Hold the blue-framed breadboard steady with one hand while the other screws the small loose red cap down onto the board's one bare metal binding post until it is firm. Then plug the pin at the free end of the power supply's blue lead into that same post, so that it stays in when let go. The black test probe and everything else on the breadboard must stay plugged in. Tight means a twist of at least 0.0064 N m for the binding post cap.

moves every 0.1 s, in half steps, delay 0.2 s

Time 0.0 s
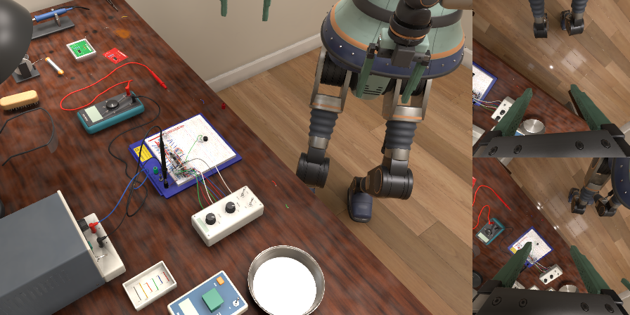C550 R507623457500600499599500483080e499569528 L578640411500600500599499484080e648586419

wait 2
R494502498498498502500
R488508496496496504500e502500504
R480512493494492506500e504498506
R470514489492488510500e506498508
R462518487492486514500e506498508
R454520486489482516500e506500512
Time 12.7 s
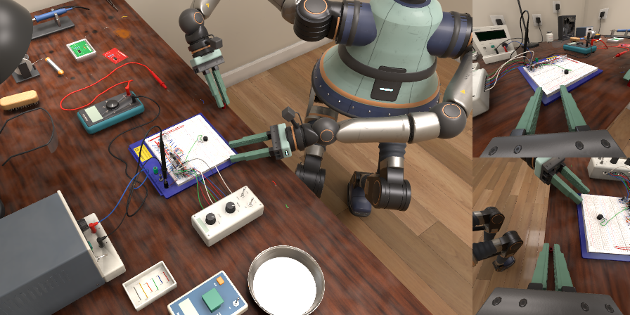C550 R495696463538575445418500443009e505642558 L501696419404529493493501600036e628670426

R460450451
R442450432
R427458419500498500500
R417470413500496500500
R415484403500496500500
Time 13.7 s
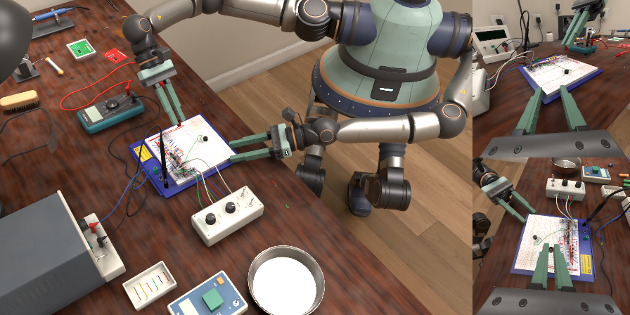C550 R465681425541574447421501439009e481653509 L501696419404529493493501600036e628670426

R466516427e512500394
R474518441
R480514455
R487514468
R490508486
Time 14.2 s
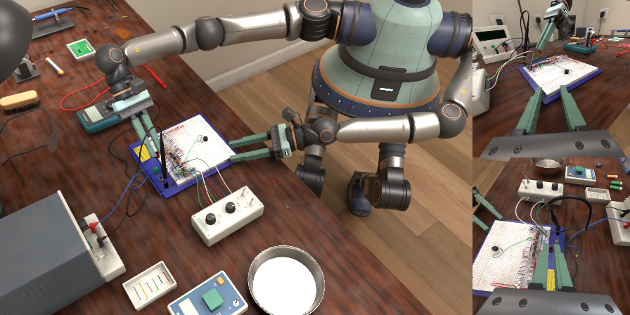C550 R457685405542574447421501439009e485654481 L501696419404529493493501600036e628670426

hold
R496504500
R498504498
hold
hold
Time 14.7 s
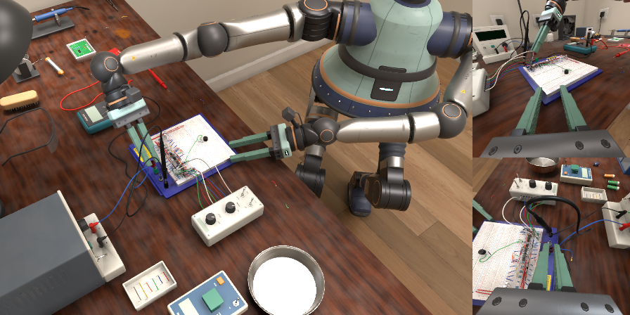C550 R455686402541574447421500439009e486653478 L501696419404529493493501600036e628670426

hold
hold
hold
R506504492
R515506482
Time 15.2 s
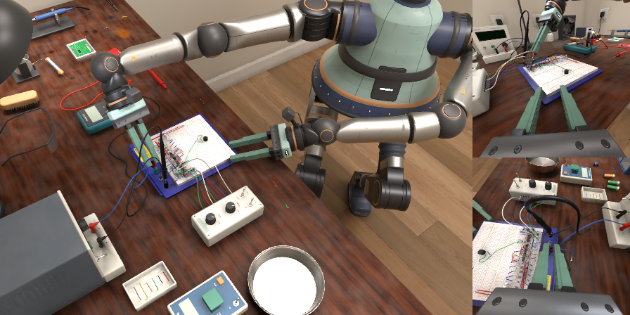C550 R456686402541574447421500439009e486653478 L501696419404529493493501600036e628670426

R517508481
R515510482
R510510488
R506512492
hold
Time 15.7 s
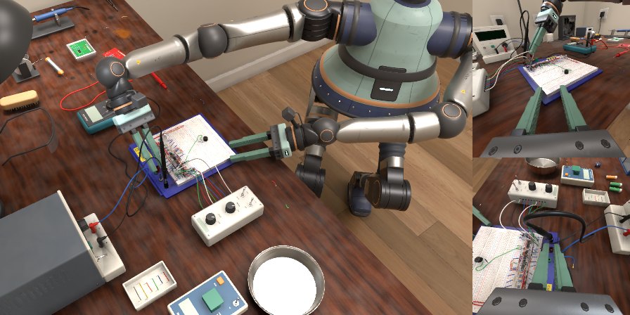C550 R459688399541574447421500439009e486655479 L501696419404529493493501600036e628670426

hold
R498502498
hold
hold
R498504498
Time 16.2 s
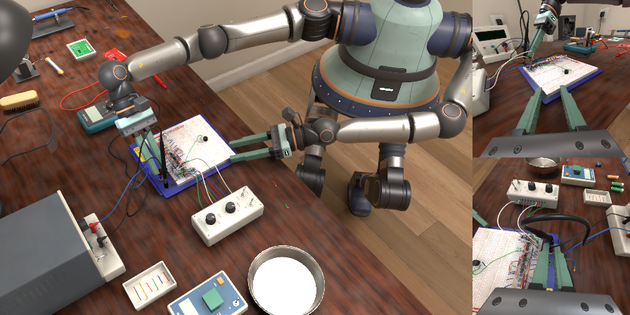C550 R460688398541574447421500439009e486656479 L501696419404529493493501600036e628670426

R500506498
hold
R498506498
R498506498
R498508498
R498508500
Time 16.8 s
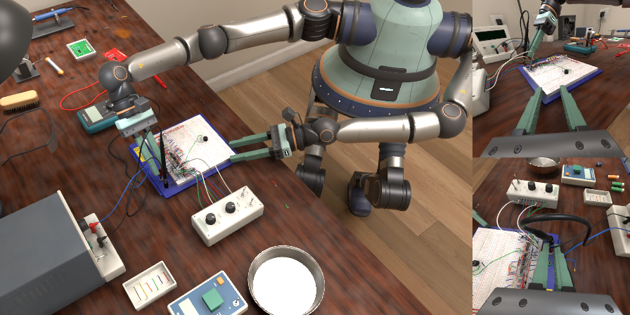C550 R460689398541574447421500439009e486656479 L501696419404529493493501600036e628670426

R498510500
R498514500
R498504498
hold
hold
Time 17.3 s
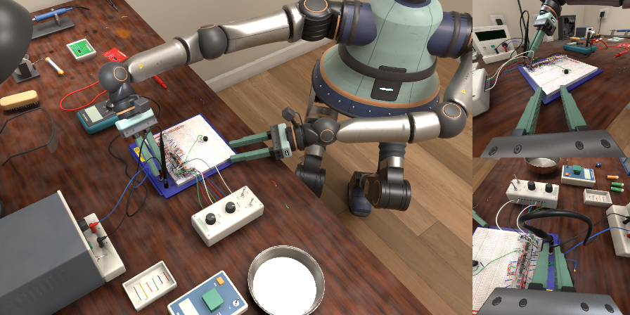C550 R460689398541574446421500439009e486656479 L501696419404529493493501600036e628670426

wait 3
R498504500
R498502502
hold
hold
R500504498
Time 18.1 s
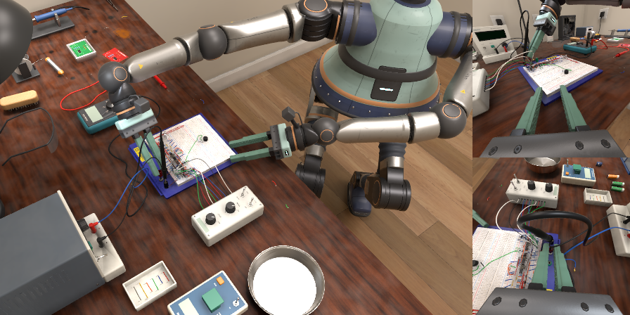C550 R460689398541574447421500439009e486656479 L501696419404529493493501600036e628670426

hold
R498506500
hold
R498508500
R498510500
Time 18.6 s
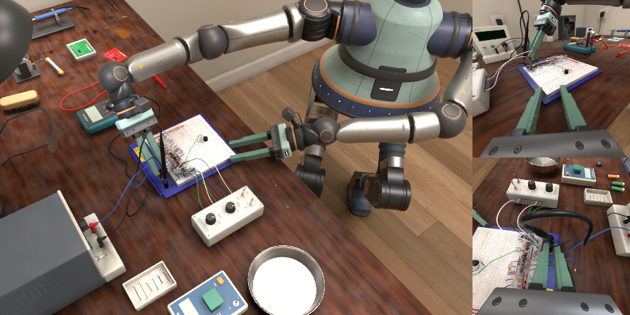C550 R460689398541574446421500439009e485656480 L501696419404529493493501600036e628670426

R498504498500500500500
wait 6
R498504498502500500500
hold
hold
hold
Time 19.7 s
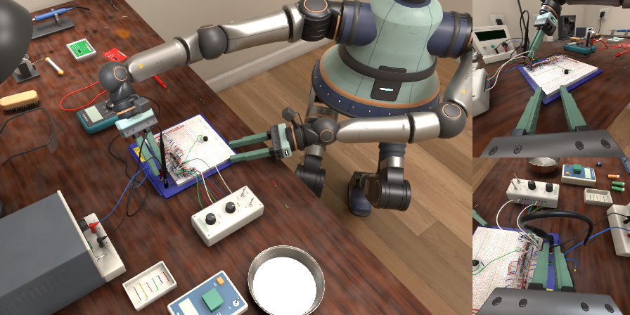C550 R460689398541574447421500439009e486656479 L501696419404529493493501600036e628670426

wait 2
R498506498
hold
R498508500
R500508500
R498508498
R498508498
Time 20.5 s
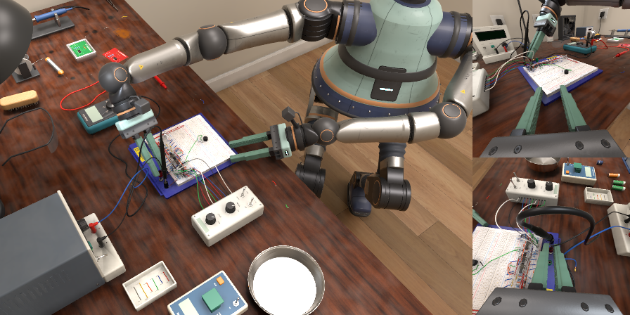C550 R460690398541574447421500439009e485657480 L501696419404529493493501600036e628670426

R500510498
R500510500
R498510500
R498510500
R500510498
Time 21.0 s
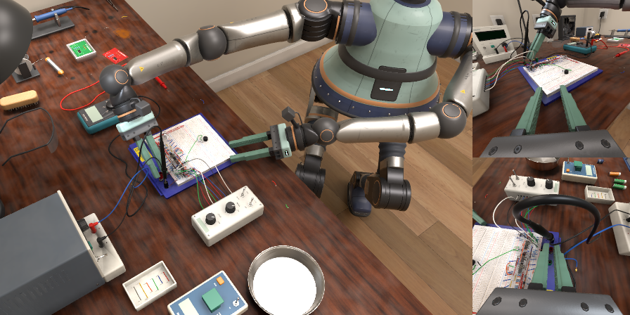C550 R460692398541574447421500439009e485657480 L501696419404529493493501600036e628670426

R500510498
R498502498
hold
hold
hold
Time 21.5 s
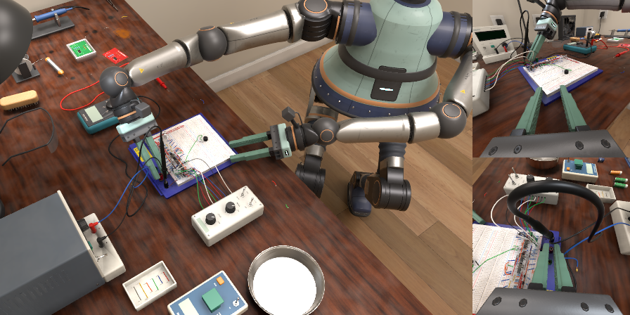C550 R460693398541574447421500439009e486658479 L501696419404529493493501600036e628670426

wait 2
R500502500
R500504500
R500506500
R498508498500510500500
R498510498500524500500
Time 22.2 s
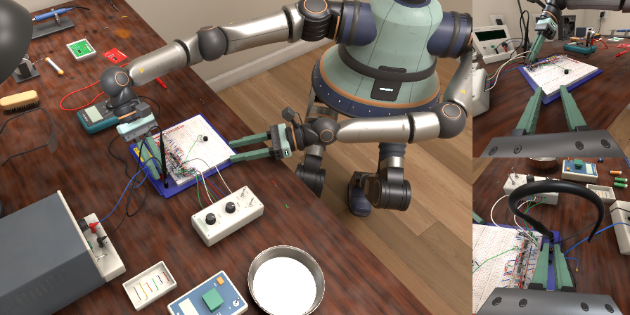C550 R460693398540574447421500439009e485658480 L501696419404529493493501600036e628670426

R498510498500532498500
R498510498502532498500
R500510498502532500500
R500510498502534500500 L502530496
R500510500502532498500
